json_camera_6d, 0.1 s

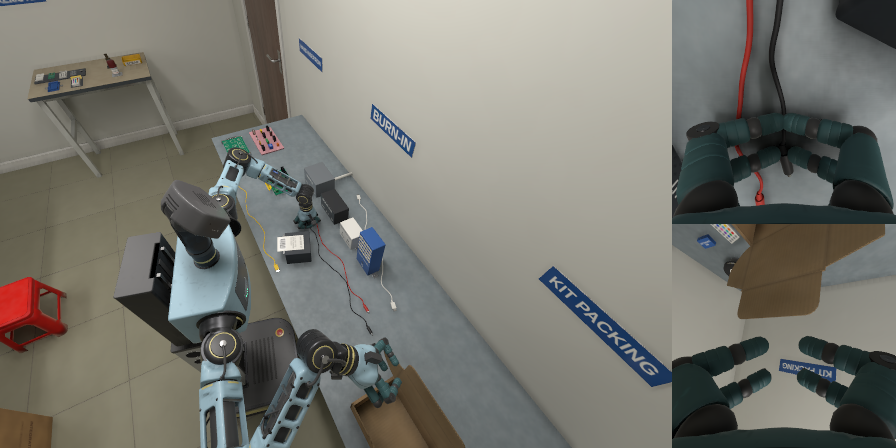R 138 350 688, 80 44 41, 1 -68 73, 25, tips 19 -20 109, 19 20 109, -19 20 109, -19 -20 109. L -138 10 1471, -1 63 78, -89 35 -30, 0, tips 19 6 108, 19 -7 108, -19 -10 108, -19 11 108. Base. Camera 1146, 2 -63 -78
{"right": {"position": [0.138, 0.350, 0.688], "rotation": [-0.598, 0.582, 0.551, 0.007, -0.684, 0.730], "gripper": 0.025, "thumb": [0.019, -0.020, 0.109], "index": [0.019, 0.020, 0.109], "middle": [-0.019, 0.020, 0.109], "ring": [-0.019, -0.020, 0.109]}, "left": {"position": [-0.138, 0.010, 1.471], "rotation": [0.457, 0.696, -0.553, -0.889, 0.348, -0.297], "gripper": 0.000, "thumb": [0.019, 0.006, 0.108], "index": [0.019, -0.007, 0.108], "middle": [-0.019, -0.010, 0.108], "ring": [-0.019, 0.011, 0.108]}, "base": [0.000, 0.000, 0.000]}

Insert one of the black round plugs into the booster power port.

{"right": {"position": [0.138, 0.350, 0.689], "rotation": [-0.599, 0.582, 0.551, 0.007, -0.684, 0.730], "gripper": 0.025, "thumb": [0.019, -0.020, 0.108], "index": [0.019, 0.020, 0.109], "middle": [-0.019, 0.020, 0.109], "ring": [-0.019, -0.021, 0.109]}, "left": {"position": [-0.139, 0.010, 1.471], "rotation": [0.456, 0.700, -0.549, -0.890, 0.345, -0.299], "gripper": 0.000, "thumb": [0.019, -0.001, 0.104], "index": [0.019, 0.004, 0.101], "middle": [-0.019, -0.002, 0.102], "ring": [-0.019, 0.003, 0.102]}, "base": [0.000, 0.000, 0.000]}
